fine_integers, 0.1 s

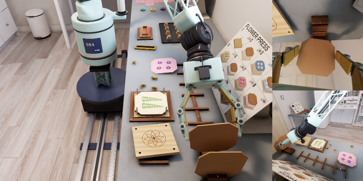R 1056 570 121, 82 7 -57, 5 98 18, 139. Base. Camera 1473 363 674, -75 -4 -65, -2 100 -4
105586,57003,12104,1516,21818,1695,13858,0,0,0

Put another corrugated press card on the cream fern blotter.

103615,55426,12948,2913,22404,2994,12894,6,-2,0
